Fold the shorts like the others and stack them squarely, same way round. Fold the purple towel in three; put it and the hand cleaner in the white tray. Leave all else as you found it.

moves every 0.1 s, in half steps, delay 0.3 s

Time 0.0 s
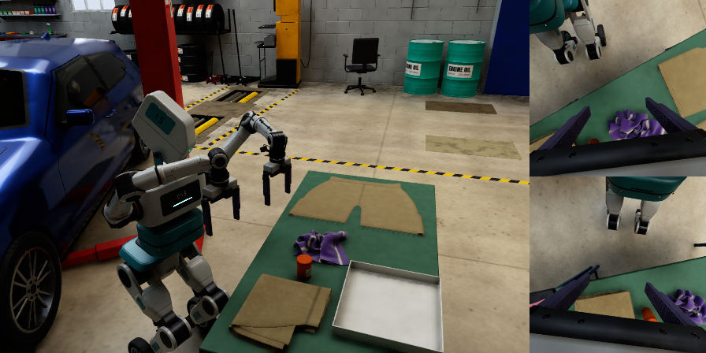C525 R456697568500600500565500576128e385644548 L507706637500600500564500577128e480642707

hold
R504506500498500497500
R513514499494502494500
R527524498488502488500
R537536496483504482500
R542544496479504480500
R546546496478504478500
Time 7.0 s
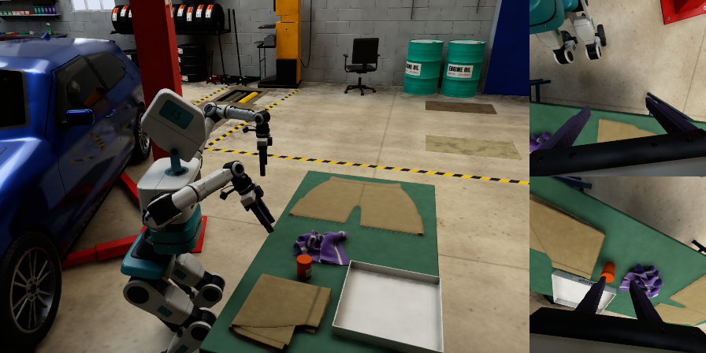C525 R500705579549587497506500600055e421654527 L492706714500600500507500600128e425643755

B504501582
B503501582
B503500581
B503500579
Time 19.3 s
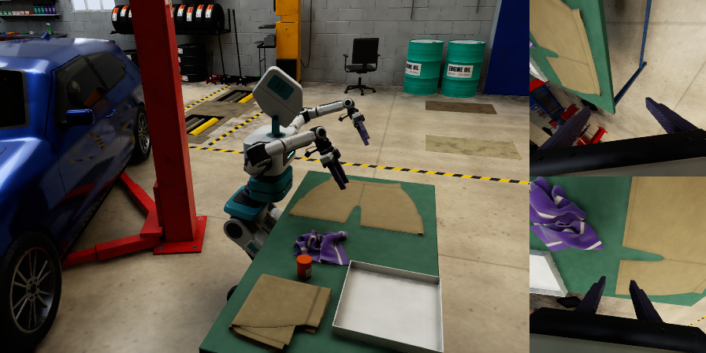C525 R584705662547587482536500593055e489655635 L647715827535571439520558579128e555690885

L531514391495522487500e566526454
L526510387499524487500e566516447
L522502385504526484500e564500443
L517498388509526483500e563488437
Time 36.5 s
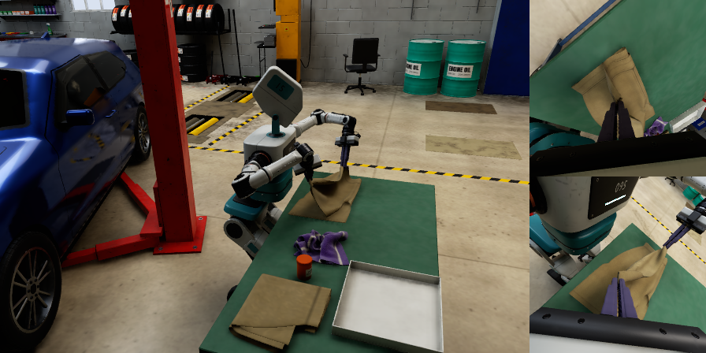C525 R547712696515577562595471514004e472684624 L601730767482581445570471435005e578688870

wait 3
R505488497500502500500 L503496501501498502500
R513474495501506502500 L504492500499496503500
R523458491501510506500e520472502 L507486496500494504500
R532446488502512508500e525464504 L510482494503492505500
R537444485505514509500 L515482494504490507500
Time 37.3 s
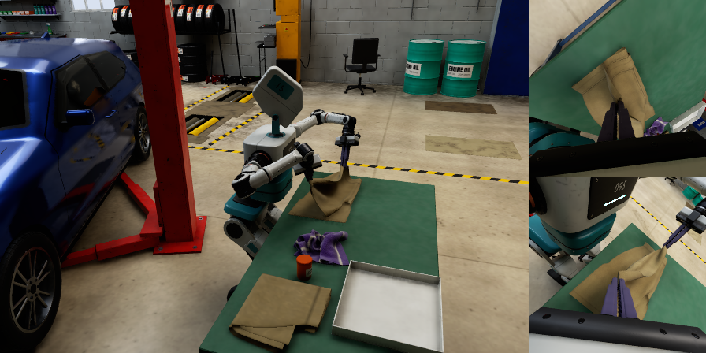C525 R547711696515577562595471513004e473684624 L602730767482581445571472435005e578687869

R541446483505516509500 L517482493502488508500e509486488
R545452482505518509500 L519482493502488508500e507482489
R547460481504518507500 L519484493502490508500e511490487
R549468480504516507500 L521486492502490508500e511492487
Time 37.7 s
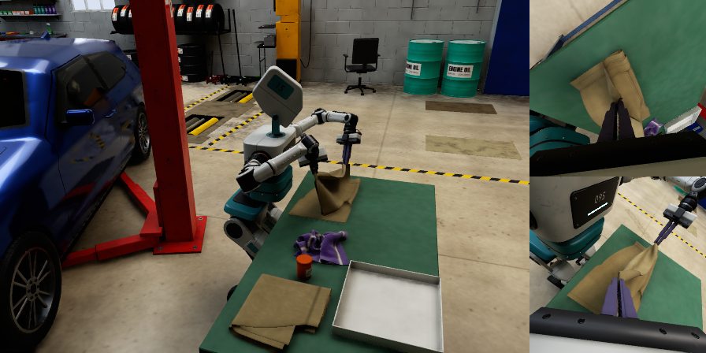C525 R553702694516577562597476505004e479677625 L604726767482581445575475439005e580686868

R553472480504514507500 L524486490502488508500
R555476479504512507500 L529486490501488506500
R557478475505512504500 L531488489501488506500
R560480476505514504500 L532488488502488508500
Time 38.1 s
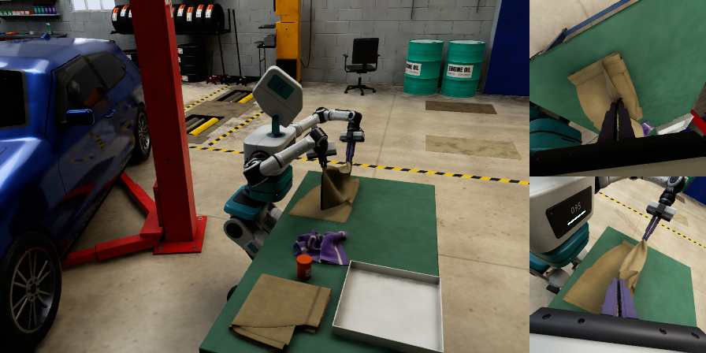C525 R565691689519576563598483490004e486671627 L608722765481581444582482446005e582683865

R564482474505514504500 L533488485502488508500
R565484473505514504500e543480518 L537490485501488506500
R566488475505514504500 L540492485500490507500
R560492476503512505500 L535494489500490507500
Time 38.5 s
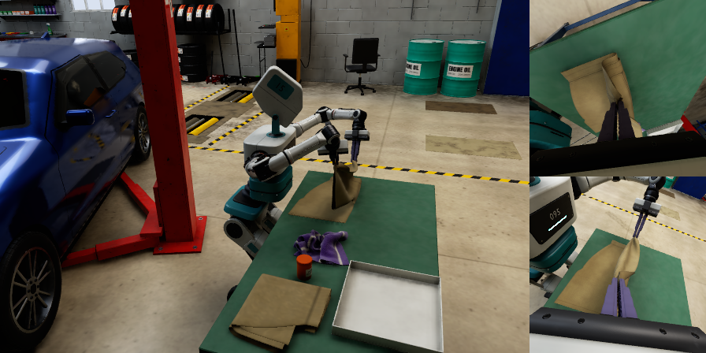C525 R578686685522574564597489480004e496667630 L615719762481581444588488453005e585681860

R551496479502510503500 L531494489500492504500
R534498487501508502500 L521496492501494502500
R520498490 L513498495501496502500
R510498494500502500500
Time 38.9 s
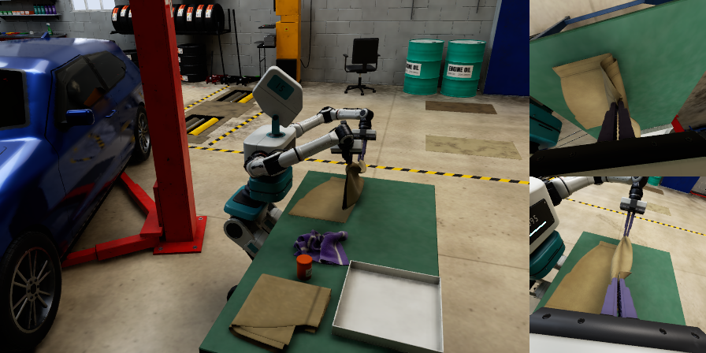C525 R592683679524573564596494471004e507664634 L623718759481580443592493461005e589680854

R503500498500502500500
R500500500
hold
hold
